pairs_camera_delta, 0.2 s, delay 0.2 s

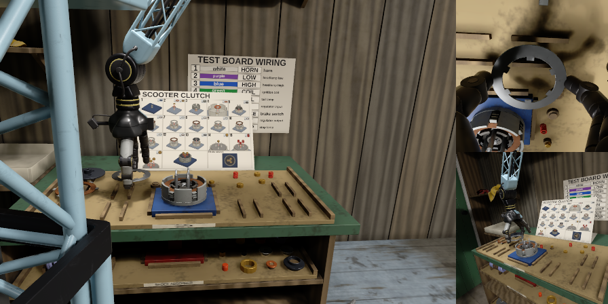R -269 54 937, -4 95 30, -13 -30 95, 97, tips 0 -65 175, 30 104 172, 0 55 178, -30 105 171. Camera 405, 4 -96 -28

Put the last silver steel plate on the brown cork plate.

position x=+85 y=-29 z=-36 rotation rx=-0.4 ry=+1.6 rz=+0.7 grip=-15 thumb thumb_x=+0 thumb_y=+6 thumb_z=+0 index index_x=+0 index_y=-3 index_z=+2 middle middle_x=+0 middle_y=-9 middle_z=-1 ring ring_x=+0 ring_y=-3 ring_z=+2
